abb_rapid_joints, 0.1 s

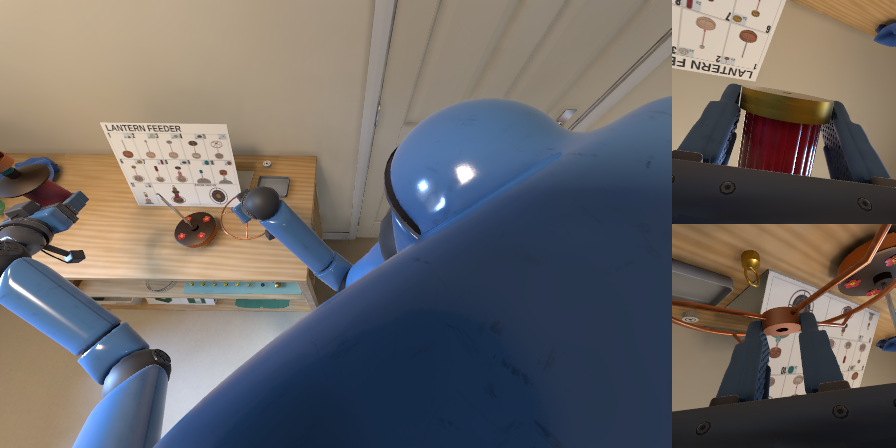R joints -11 5 129 -7 -92 8, 549 -151 1011, 68 1 -73, -1 100 0, 27. L joints 4 36 87 28 -61 -25, 800 174 1128, 85 -36 -38, 38 92 0, 65. Torso joints 674. Base. Camera 77 -49 1584, 34 -37 -86, -73 -68 0
T_ROB_R: MoveAbsJ [-11.2,5.0,129.2,-7.1,-91.6,7.6], vmax, fine, tool0;
T_ROB_R: g_MoveTo 27.1;
T_ROB_L: MoveAbsJ [4.1,36.3,87.2,28.4,-61.2,-25.2], vmax, fine, tool0;
T_ROB_L: g_MoveTo 64.9;
Set_torso [674.3];
Set_base [0.0,0.0,0.0];

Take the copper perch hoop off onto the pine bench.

T_ROB_R: MoveAbsJ [-7.0,-2.6,129.7,-3.7,-84.2,4.3], vmax, fine, tool0;
T_ROB_R: g_MoveTo 16.0;
T_ROB_L: MoveAbsJ [4.1,36.2,87.4,28.4,-61.2,-25.1], vmax, fine, tool0;
T_ROB_L: g_MoveTo 54.0;
